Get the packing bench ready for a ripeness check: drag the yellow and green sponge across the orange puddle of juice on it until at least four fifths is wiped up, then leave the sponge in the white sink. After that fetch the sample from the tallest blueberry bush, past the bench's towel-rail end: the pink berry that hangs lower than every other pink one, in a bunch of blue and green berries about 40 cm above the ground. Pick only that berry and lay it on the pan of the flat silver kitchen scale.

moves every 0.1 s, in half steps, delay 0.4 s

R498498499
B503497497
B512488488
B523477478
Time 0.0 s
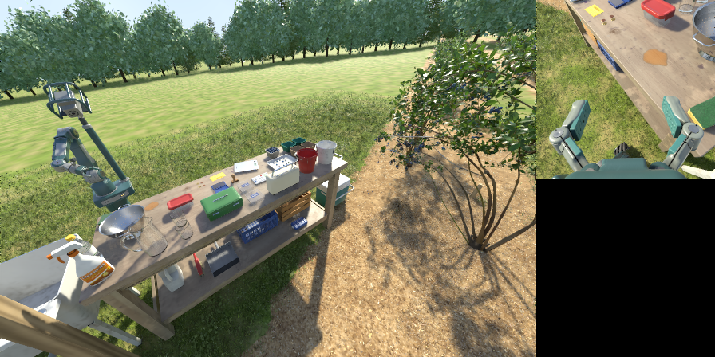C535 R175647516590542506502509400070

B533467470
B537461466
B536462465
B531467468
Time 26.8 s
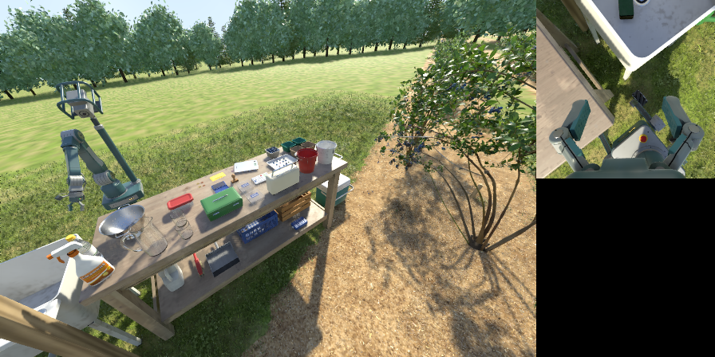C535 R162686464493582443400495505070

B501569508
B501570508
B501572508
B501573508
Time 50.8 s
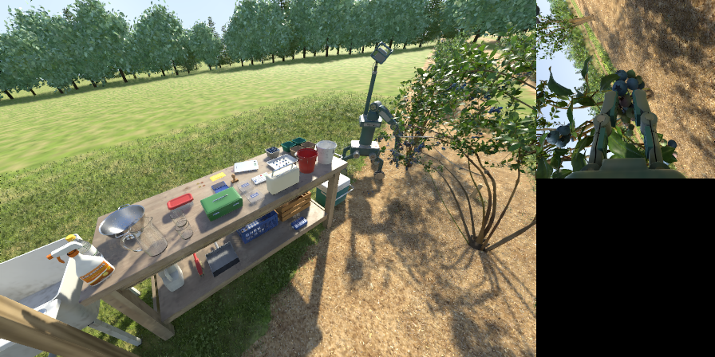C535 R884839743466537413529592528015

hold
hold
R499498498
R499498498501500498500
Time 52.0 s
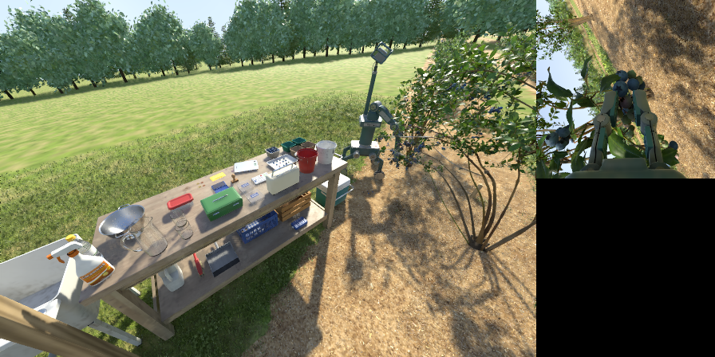C535 R884839742466537413529591528015

hold
hold
hold
hold
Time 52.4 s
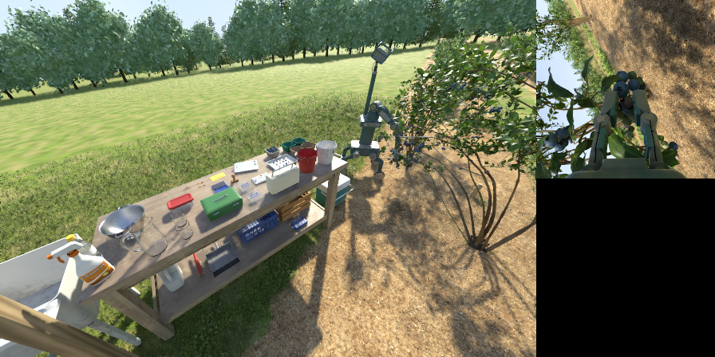C535 R883839742466538414529591529015

hold
hold
hold
R500496500499500498500
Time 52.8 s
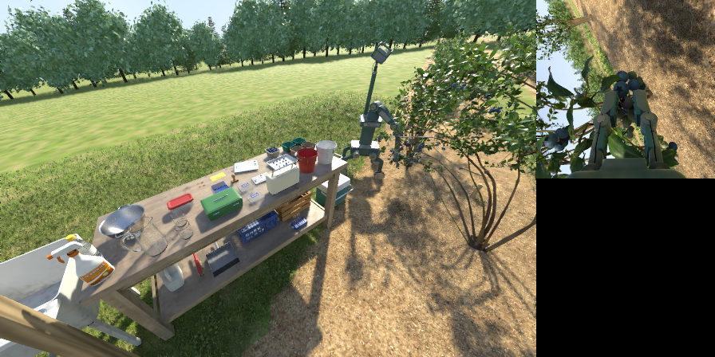C535 R884839742466538414529591529015

hold
R498498499499498498500
R498498499499498498500
hold
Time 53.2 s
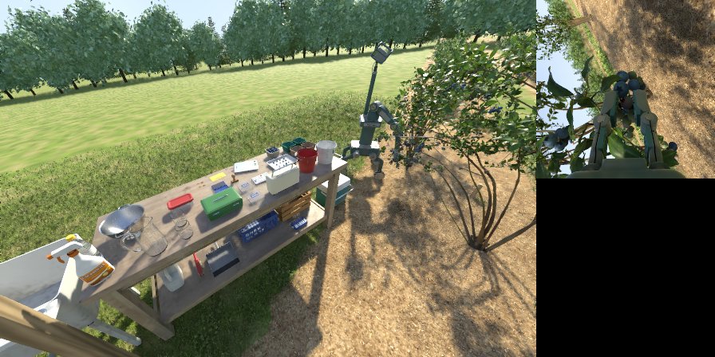C535 R884839742466538414529591529015

hold
R501498502
hold
hold
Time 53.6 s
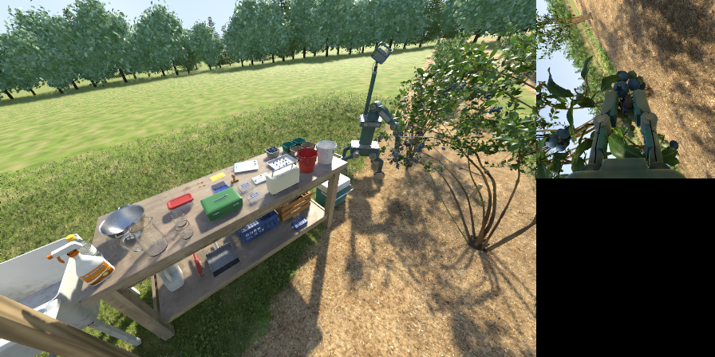C535 R883839742468538413531591528015

hold
hold
R498498501
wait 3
R498496499501500498500
hold
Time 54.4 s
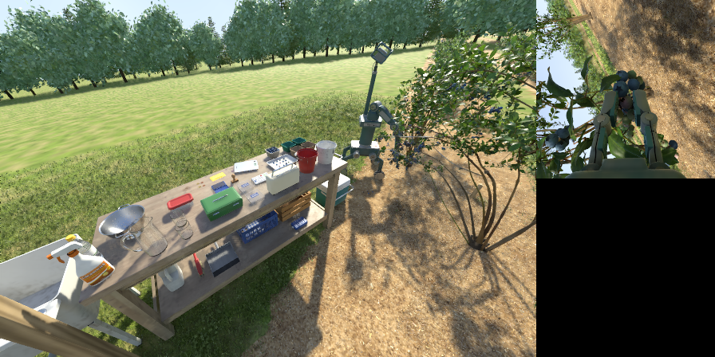C535 R884840742468538413531591528015

hold
R500498500
hold
hold
R500496500500500500504
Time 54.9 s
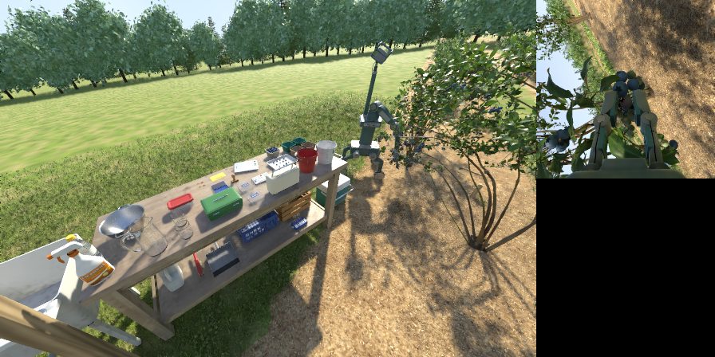C535 R883840742468538413532591528015

hold
hold
R498494499
R498492499498498501500
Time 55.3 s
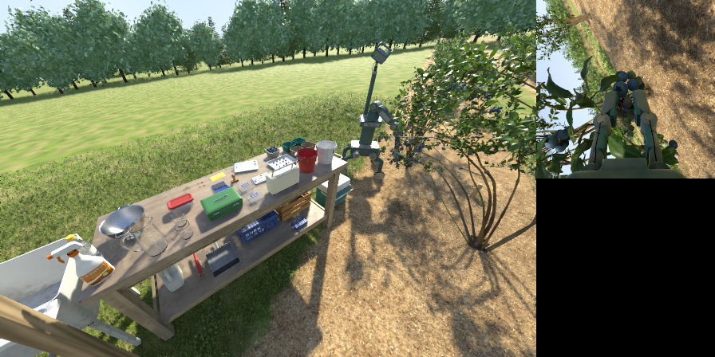C535 R883840742468538413532591528015

R498490499497498503500
R496492499
R499492498498500501500
R499492498497500503500
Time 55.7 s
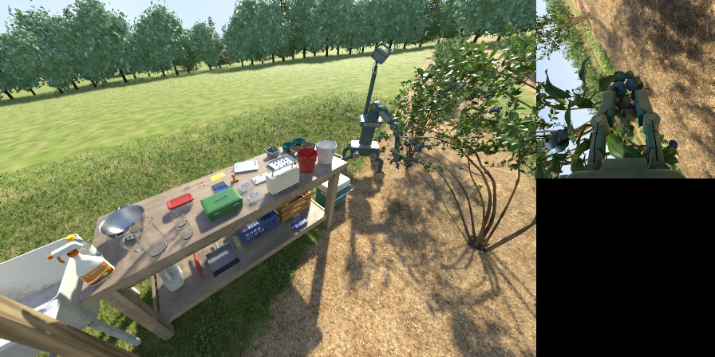C535 R883840741468538413531591528019

R498492499
R498492499498500501500
hold
hold
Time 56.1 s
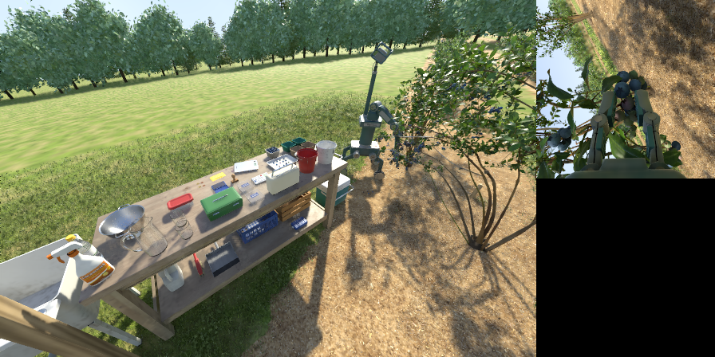C535 R883839741468536412530592527019

R499492502499500504500
R499490502498500508500
R500488500498500508500
R500488500498500508500
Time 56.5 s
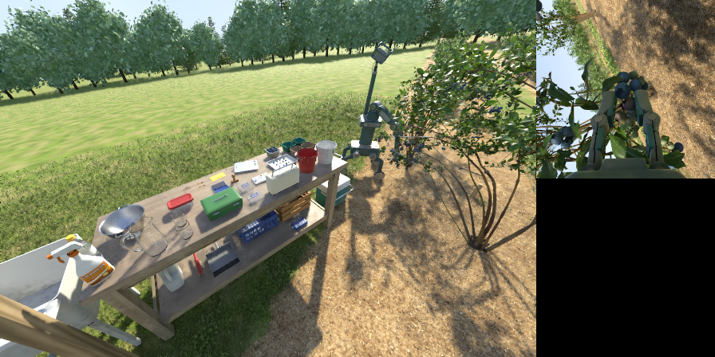C535 R883838741468534412528592526019

R500488500500500508500
R499490502500502508500
hold
R500496500499500502500
